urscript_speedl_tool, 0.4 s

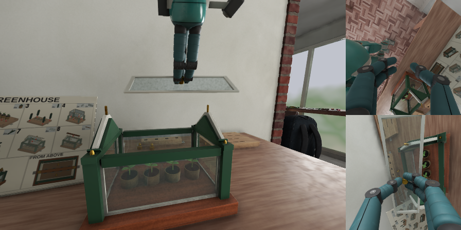R 20 -53 270, -2 81 58, 2 58 -81, 1, tips 0 -10 146, 12 7 146, -12 10 147. L -314 -67 2, 0 100 0, -60 1 80, 28, tips 0 23 146, 12 -22 146, -12 -22 147. Base. Head -22 8. Camera 246, 0 14 99, 100 0 0

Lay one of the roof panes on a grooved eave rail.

speedl(in_tool([0.000, 0.000, 0.000, 0.00, 0.00, 0.00]), a=5) # right
rq_move(255) # right
set_thumb([0.000, 0.000, 0.000]) # right
set_index([0.000, 0.000, 0.000]) # right
set_middle([0.000, 0.000, 0.000]) # right
speedl(in_tool([0.000, 0.000, 0.000, 0.00, 0.00, 0.00]), a=5) # left
rq_move(198) # left
set_thumb([0.000, 0.000, 0.000]) # left
set_index([0.000, 0.000, 0.000]) # left
set_middle([0.000, 0.000, 0.000]) # left
set_base([-0.107, -0.045, 0.395])
set_head([0.00, 0.00])
